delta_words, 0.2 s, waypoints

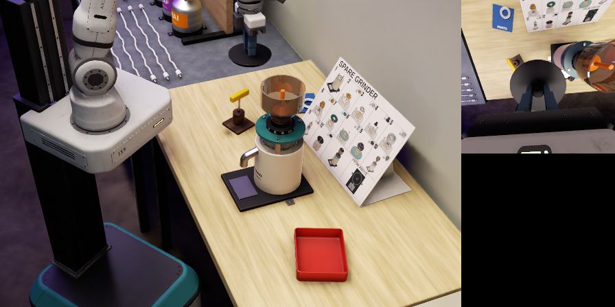R 54 975 1607, 1 100 -1, 35 -1 -94, 22. Base. Camera 1343, 0 64 76, 100 0 0

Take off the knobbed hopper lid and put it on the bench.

R left 22 down 29 away 40 tipaway 0 close 4
